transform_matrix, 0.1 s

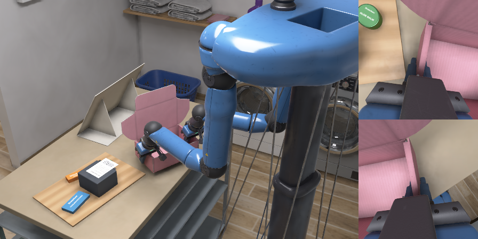R 472 -1 48, 41 -5 -91, -11 -99 0, 13. L 502 233 48, 42 -5 -91, -11 -99 1, 13. Base. Camera -742 1086 1169, 65 -55 -52, -65 -76 -1
right matrix: 0.904 -0.113 0.413 0.472 -0.103 -0.994 -0.046 -0.001 0.416 -0.001 -0.910 0.048; gripper: 0.013
left matrix: 0.900 -0.108 0.422 0.502 -0.095 -0.994 -0.053 0.233 0.425 0.008 -0.905 0.048; gripper: 0.013
base: 0.000 0.000 0.000

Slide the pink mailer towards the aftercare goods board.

right matrix: 0.903 -0.117 0.413 0.473 -0.108 -0.993 -0.046 -0.002 0.416 -0.003 -0.910 0.048; gripper: 0.007
left matrix: 0.901 -0.105 0.422 0.502 -0.092 -0.994 -0.052 0.232 0.425 0.008 -0.905 0.048; gripper: 0.006
base: -0.002 0.016 -0.010
